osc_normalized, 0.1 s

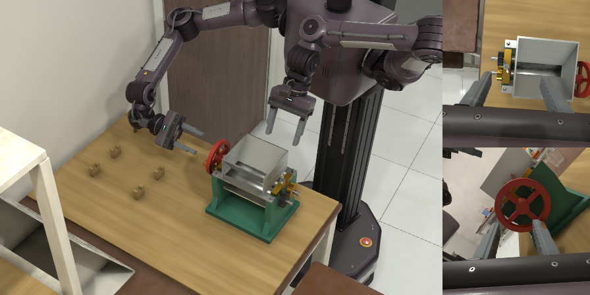R 474 -155 144, -21 98 -2, 69 14 -71, 46. L 423 129 320, 37 8 -93, 21 -98 0, 70. Base. Camera 1427 916 1432, -52 -52 -67, -71 70 0

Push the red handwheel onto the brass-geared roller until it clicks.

[-0.113, -0.044, 0.022, -0.006, 0.015, -0.006, -0.28, -0.003, 0.000, 0.001, 0.000, 0.000, 0.000, -0.27, 0.000, 0.000, 0.000]
